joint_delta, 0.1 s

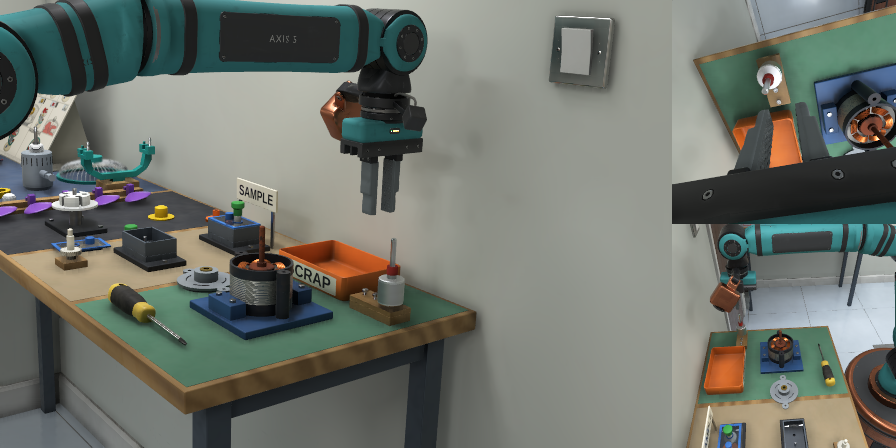R joints 19 12 79 0 89 -89, 750 -242 169, 0 0 -100, -94 34 0, 24. Camera -278 -803 442, 83 51 -25, 53 -85 4

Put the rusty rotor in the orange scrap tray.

R464448560500492536500
